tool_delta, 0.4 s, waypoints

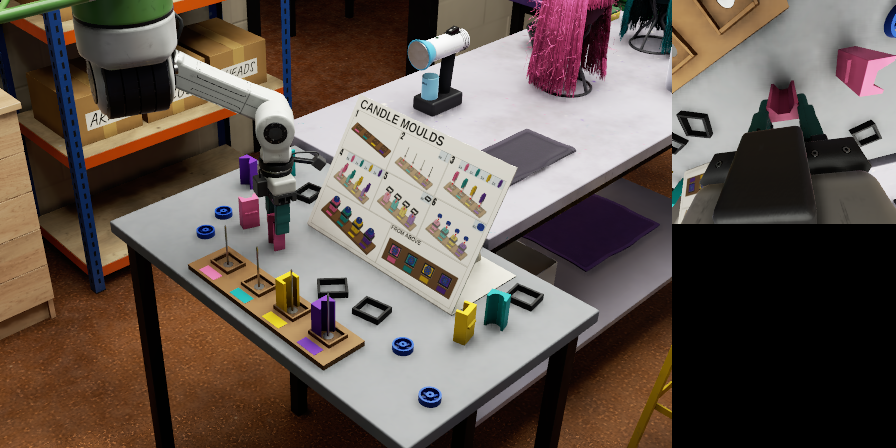R -116 1027 1597, 0 100 0, -41 0 91, 38. Base. Camera 1944, 0 54 84, 100 0 0

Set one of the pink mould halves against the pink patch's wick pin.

R502500481500500497462 B500500500
